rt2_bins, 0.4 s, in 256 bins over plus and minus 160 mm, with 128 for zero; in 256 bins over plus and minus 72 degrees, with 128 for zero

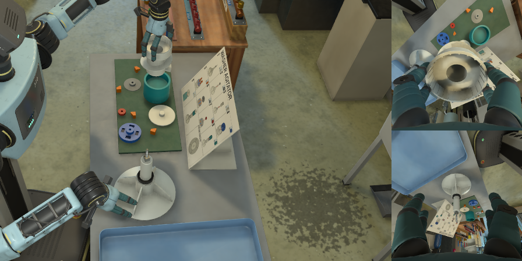R 409 -233 341, 11 41 -91, -97 26 0, 112, tips 19 -66 131, 19 66 131, -19 66 131, -19 -66 131. L 444 322 432, 1 0 -100, 37 93 0, 88, tips 19 51 131, 19 -53 131, -19 -52 131, -19 52 132. Base. Camera 589 -855 1516, 2 62 -79, 99 12 12

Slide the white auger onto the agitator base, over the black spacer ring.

0 128 128 128 128 128 128 0 128 128 128 128 128 128 128 128 128 128 128 128 136 51 137 128 127 104 88 128 128 128 128 128 128 128 128 128 128 128 128 128 128 128
